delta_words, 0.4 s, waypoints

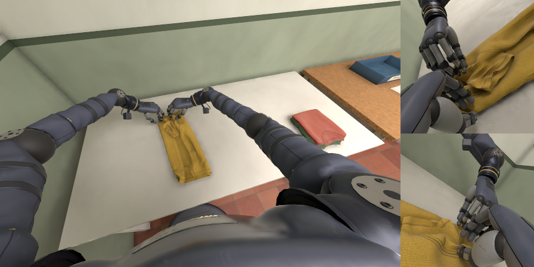R -143 551 489, -49 86 -12, -86 -50 -11, 13, tips 15 33 124, 21 61 126, 4 61 126, -13 61 122, -28 63 109. L -235 563 470, 6 100 0, -92 5 -39, 12, tips 15 -34 124, 21 -60 125, 4 -60 125, -13 -61 121, -28 -63 110. Base. Head -13 55. Camera 596, 0 82 57, 100 0 0

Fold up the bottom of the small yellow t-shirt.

R down 19 near 1 tipaway 0 close 1t500500500i500500500m500500500r500500500l500500500 L down 18 tipaway 0 open 1t500500500i500500500m500500500r500500500l500500500
